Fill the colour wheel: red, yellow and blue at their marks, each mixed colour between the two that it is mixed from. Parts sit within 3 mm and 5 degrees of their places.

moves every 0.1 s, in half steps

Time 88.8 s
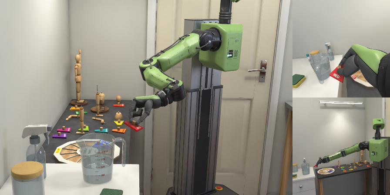C515 R487611575463567435407472524002t515533624i516556625m507545563r490543556e504579669

R435540526493530493500
R424546532493536491500
R423550536493538493500
R429550539495534493500
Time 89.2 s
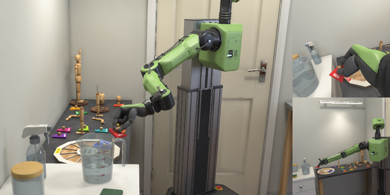C515 R471621582451566443415480549002t515533624i516556625m507545563r490543556e506584669

R437548538497530492500
R443548535497528492500
R449546534497526492500
R455546533499522492500
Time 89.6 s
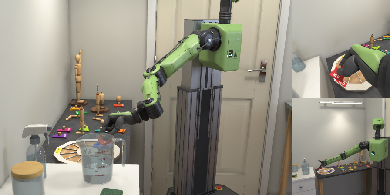C515 R458632590444568452426486566002t515533624i516556625m507545563r490543556e510588667

R460546530499520492500
R466548528498516490500
R471550523498510490500
R478554518496506490500
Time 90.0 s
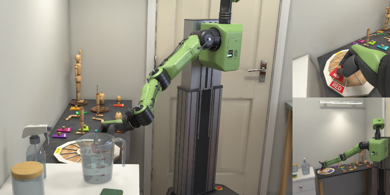C515 R451644596445571457432492573002t515533624i516556625m507545563r490543556e514590665

R487548510496502490500
R495536505497498492500
R500520502
hold
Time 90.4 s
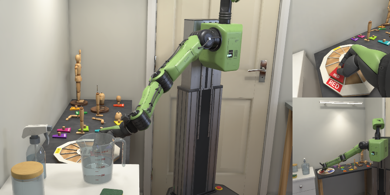C515 R450650597448573455432496573002t515533624i516556625m507545563r490543556e517592664

R500498500
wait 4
R502498500
hold
hold
hold
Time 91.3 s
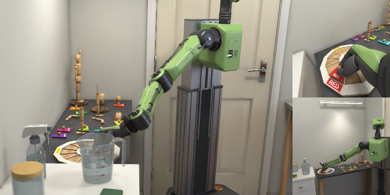C515 R450650596448573455432496573002t515533624i516556625m507545563r490543556e517592664

R500504500498496502500
R500510500496494503500
R500512502496496501500
R498512502498500498500
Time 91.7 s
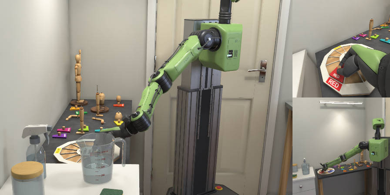C515 R449652597449571452430497571002t515533624i516556625m507545563r490543556e516593665

R498512500499500496500
R500510498
hold
R502502500498500500500
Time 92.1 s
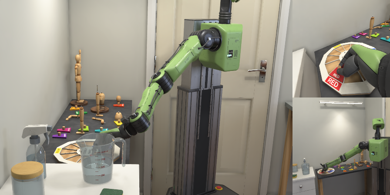C515 R449654596450572452430499571002t515533624i516556625m507545563r490543556e517593664

hold
R500500500500500500500
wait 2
R500500502t501510497i501491497
Rt500504499i500497499
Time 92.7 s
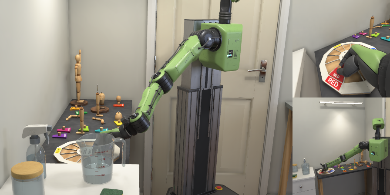C515 R449654596450572452430499571003t515533624i516557626m507545563r490543556e517593665

Rt500499500i500501500
R502498500t500498500i500502500
Rt500497500i500503500
R500494498t500496500i499504500
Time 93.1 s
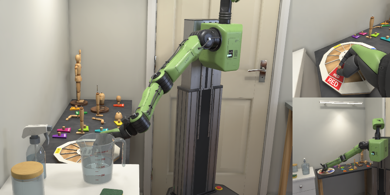C515 R450654596450572452430499571006t515531624i516559626m507545563r490543556e517593665

R498482498503500504500t500489500i499513500m500501503r500498504
R497468494503498508500t500492500m500499504r500497506
R487456482508480511500m500499508r500498508
R476448465513460516500m499499508
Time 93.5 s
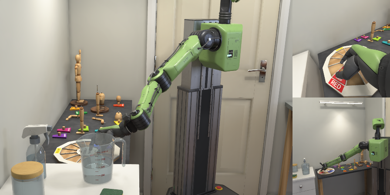C515 R448648594449571451426493566021t515522624i515571626m507544568r490540562e514591666

R475456455515446518500r500500504
R480468452515440516500
R491478453515438516500m500500502
R499482458517436516500
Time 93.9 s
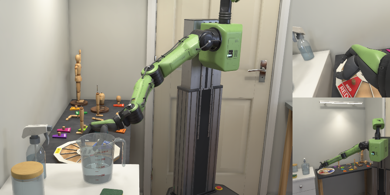C515 R444640584464572440407477527022t515522624i515573626m506543573r490540566e506586671

R508484460519436515500
R516484461521436517500
R525486466523436519500
R534488468523436521500
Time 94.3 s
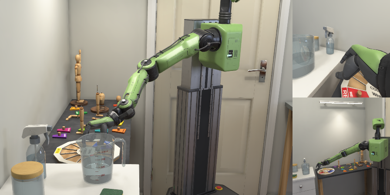C515 R448637575484578440410464476022t515522624i515573626m506543574r490540566e501580674

R544492473524434525500
R551494478522432527500
R552498486520436525500
R550500494516442522500
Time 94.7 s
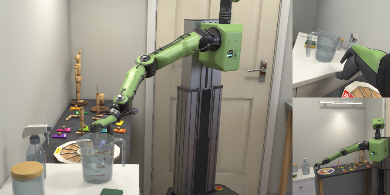C515 R459636571496586450441457431022t515522624i515573626m506543574r490540566e499575674

R542500499511456517500
R529502502508470511500
R516500501503484506500
hold
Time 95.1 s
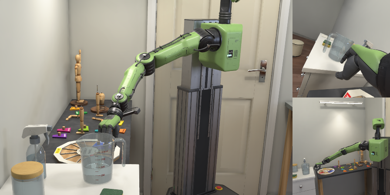C515 R466637571500589455464457417022t515522624i515573626m506543574r490540566e498573675

hold
hold
B500500497
B500500486
B500500470
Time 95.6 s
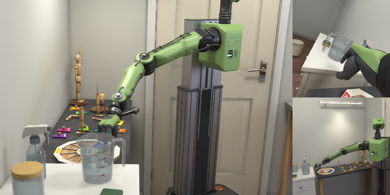C515 R464637573499589455463458417022t515522624i515573626m506543574r490540566e497573676

R496500503 B500500455
R495500505 B500500444
R496500503 B500500435
B500500430
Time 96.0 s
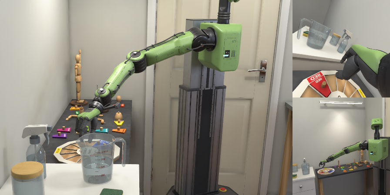C515 R436637597492589455450457424022t515522624i515573626m506543574r490540566e486574693

R500498502 B500500430
B500500433
B500500438
B500500447
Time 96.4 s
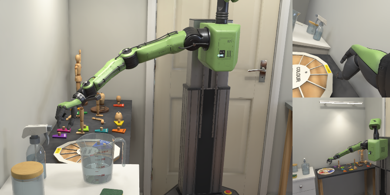C515 R407637634483589458436458436022t515522624i515573626m506543574r490540566e476573717

R502500498 B500500460
R504500497 B500500475
R503500495
R503498495
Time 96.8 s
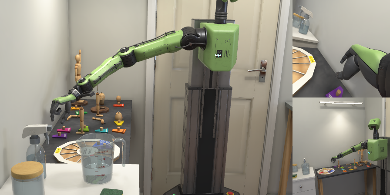C515 R398637650479589459431457442022t515522624i515573626m506543574r490540566e474574727

hold
hold
hold
hold
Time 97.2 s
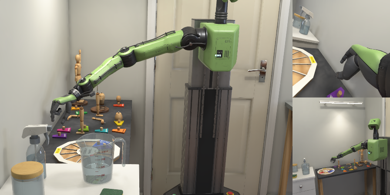C515 R398637649479589459431457442022t515522624i515573626m506543574r490540566e474573727

R504488499502490498500
R508478501499484494500
R506478515487490472500
R506484536476502449500
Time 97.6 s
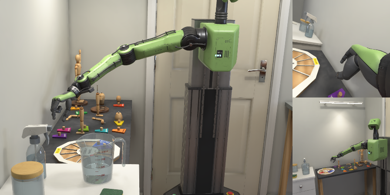C515 R400633650491589455431462438022t515522624i515573626m506543574r490540566e472570727

R505498558469516434500
R506514576471524428500
R505538596477530431500
R502556607485534440500
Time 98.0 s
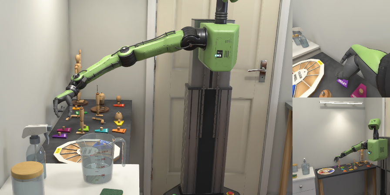C515 R402636665524573436410492457022t515522624i515573626m506543574r490540566e474574730

R492560603492536463500
R479558588502534486500
R473540563506528499500
R474524540507520505500
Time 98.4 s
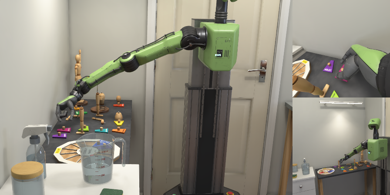C515 R398648684519568429402507480022t515522624i515573626m506543574r490540566e477582734

R483510519505510503500
hold
hold
R500498500
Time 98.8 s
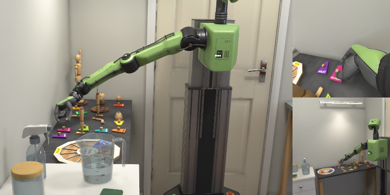C515 R396649687515570430401506485022t515522624i515573626m506543574r490540566e477583735

R502500500500500502500t500504500i500494500
R503510491501502504500t500505500
R504520485501506504500t500505500i500493500
R503524483503508506500t500504500i500493500
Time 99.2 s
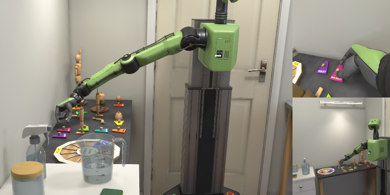C515 R396651685512570430401504487014t515526624i515567626m506543574r490540566e477584734

R503526483503508506500t500504500i500493500
R504522485501506506500t500504500i501493500
R502516490501504504500t500504500i501493500
R501506494t500504500i501493500
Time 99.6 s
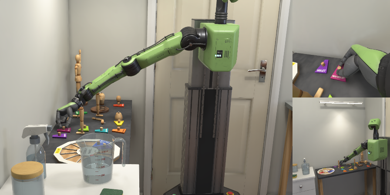C515 R396656682506571430400500491006t515531624i516559626m506543574r490540566e479587733

Rt500505500i501493499
Rt500503499
Rt500508497i501491496m500500498r500500498
Rt501513495i502487494m500500497r500500497
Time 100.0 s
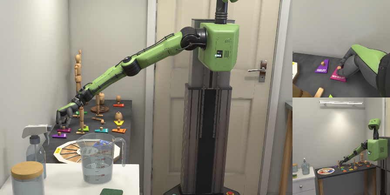C515 R396656682506571430400500491004t515531625i516556626m506544574r490540565e479587733

Rt501514496i502487495m500500497r500500497
Rt501514496m500500497r500500497
Rm500500497r500500497
R500500502i502486495m500500497r500500497
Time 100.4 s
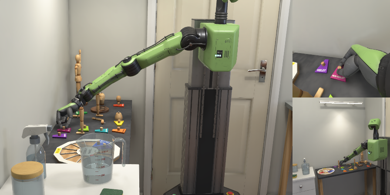C515 R397656682506571430400500491003t515532624i516556626m506544570r490540561e479587733

hold
Rm500500497r500501497
hold
hold
R505484479498492500500m500500497r500501498
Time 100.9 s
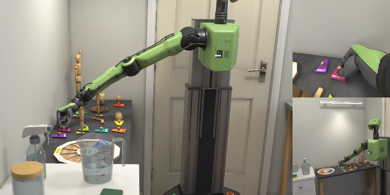C515 R396656682506571430400500491003t515532624i516555626m506544566r490541557e479587733

R509466456498484502500
R510448436501480508500
R510434420504476514500m500501498r500501500
R508430410507476519500
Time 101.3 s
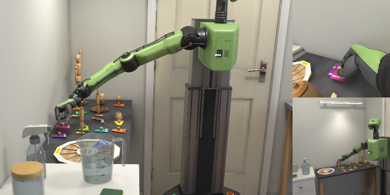C515 R399646669512572432403495477003t515532624i516555626m506544564r490542556e476579732

R508436408510480525500
R510442405509488531500
R512450409509494533500
R516462421509502529500
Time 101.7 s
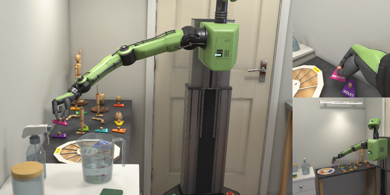C515 R400634649502579439409476466003t515532624i516555626m506545563r490543556e473571728

R518474434506510523500
R520484448503516518500
R524496462500522512500
R528504473497526505500
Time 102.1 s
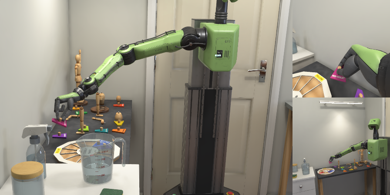C515 R404630637484580442410465476003t515532624i516555626m506545563r490543556e473571726

R534510483494530499500
R541518490489534492500
R548524497486538486500
R551530504479542481500
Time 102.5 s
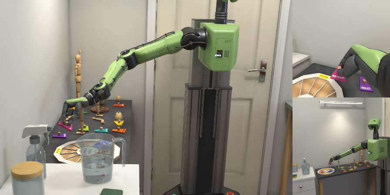C515 R413634635474577442405469502003t515532624i516555626m506545563r490543556e475578726

R552534510474544476500
R547538515470542474500
R537538517472540476500
R527534516481532483500
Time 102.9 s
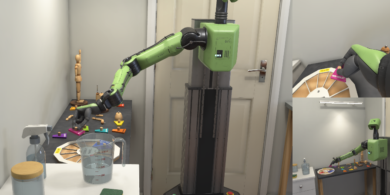C515 R422641637467569436408490537003t515532624i516555626m506545563r490543556e479588726

R519528515490522487500
R510516511495512495500
hold
hold
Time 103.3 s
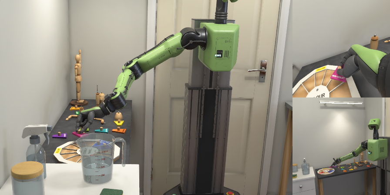C515 R425645640464568436412498547003t515532624i516555626m506545563r490543556e481591726

hold
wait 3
R500502498
hold
R502500500500500500500
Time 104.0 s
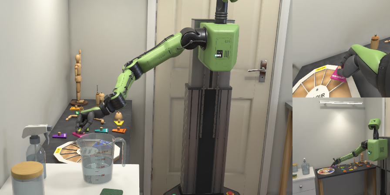C515 R425645639464568436412498547003t515532624i516555626m506545563r490543556e482591726

hold
hold
B500500504
B500500517
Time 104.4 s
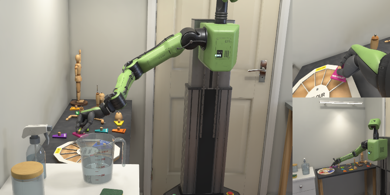C515 R425645639464568436412498547003t515532624i516555626m506545563r490543556e482591725

R502500498 B500500536
B500500552
R503498495 B500500561
Rt502513496i502487495 B500500562
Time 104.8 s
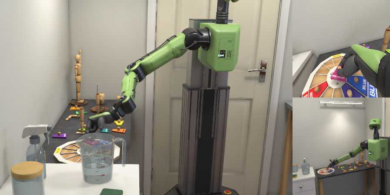C515 R443645616474568432406498534003t515532624i516555626m506545563r490543556e487592710

B500500557
B500500546
B500500531
R498500502 B500500513
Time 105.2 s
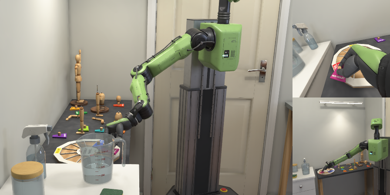C515 R464645595484568429402497520003t515532624i516555626m506545563r490543556e494592694

R497502505
hold
hold
hold
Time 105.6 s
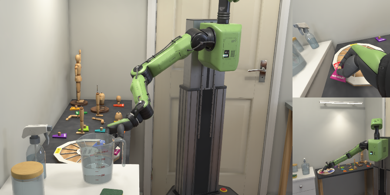C515 R464645595484568428402498520003t515532624i516555626m506545563r490543556e494591694

hold
R488492516500516502500
R472486531501530504500
R467496537502538502500
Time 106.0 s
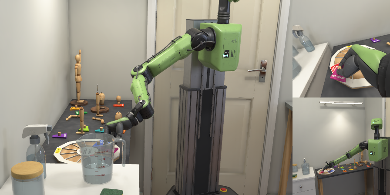C515 R461644599475568431405496530003t515532624i516555626m506545563r490543556e494591694

R467512537504538499500
R478528526503524495500
R490536512503508493500
R499524504
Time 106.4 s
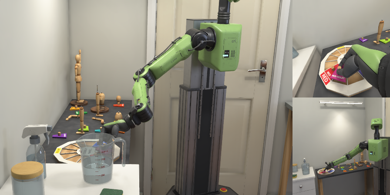C515 R456649604465571438412498547003t515532624i516555626m506545563r490543556e498595692

R500506500
hold
hold
R500504500
R500510500500498498500
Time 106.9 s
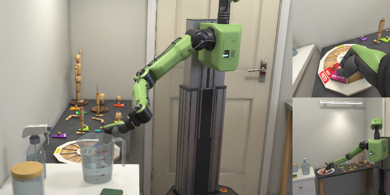C515 R456650604466571438412498547003t515532624i516555626m506545563r490543556e498596692

R500512500
R498512500500500498500
R500512500500500498500
R500510500500500498500
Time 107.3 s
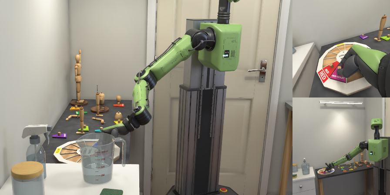C515 R456653604468571438411500546003t515532624i516555626m506545563r490543556e499597692

R500504500
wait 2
R500502500t501507498i501494498
Rt499500500i500499500
Rt500499500i500501500
R500500500t500497500i500503500
R500498500t500496500i500504500
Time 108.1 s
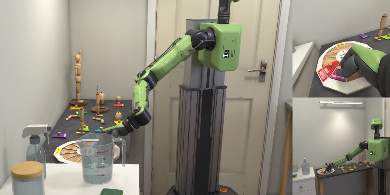C515 R455654604468572438411501546007t515530624i516557626m506545563r490543556e499597692

R500494498t500492500i499512499m500500502r500499502
R502478498501500504500t500490500i499515499m500497504r500499505
R501464496501502506500t500495500i499511500m500500505r500498506
R500464490507504505500m500499507r500498506
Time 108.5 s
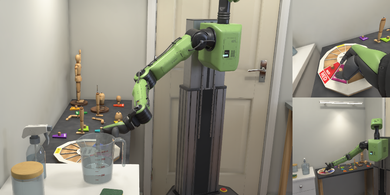C515 R455650604466571438412498547022t515520624i515571625m506543566r490541561e498596691

R501468484513504504500i500501500m500500506r500499505
R503474479516502500500m500500505
R503482477518502497500m500500502
R501488478519502493500m500500502r500500501
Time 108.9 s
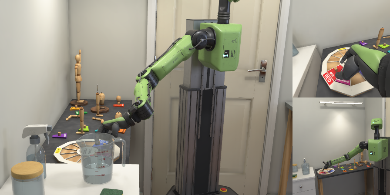C515 R456645600464578448413493548022t515521624i515572625m506543573r490540565e501596685

R501490478521500491500
R503494477521498489500
R505496479519498489500
R503498481517496489500
